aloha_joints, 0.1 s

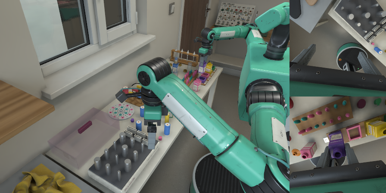R joints 121 86 -113 134 -83 94 -114, 381 -388 143, 0 0 -100, -32 -95 0, 37. L joints 166 84 -137 104 -77 116 -140, 419 555 315, 1 1 -100, 35 -94 0, 110. Torso joints 525. Base. Camera 255 1016 783, 31 -77 -56, -93 -38 0
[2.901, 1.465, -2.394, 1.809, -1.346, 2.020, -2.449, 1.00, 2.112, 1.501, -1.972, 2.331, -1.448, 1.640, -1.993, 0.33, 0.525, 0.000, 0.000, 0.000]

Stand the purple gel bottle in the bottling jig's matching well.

[2.900, 1.465, -2.394, 1.808, -1.346, 2.019, -2.449, 1.00, 2.064, 1.514, -1.991, 2.374, -1.495, 1.593, -2.076, 0.28, 0.525, 0.000, 0.000, 0.000]
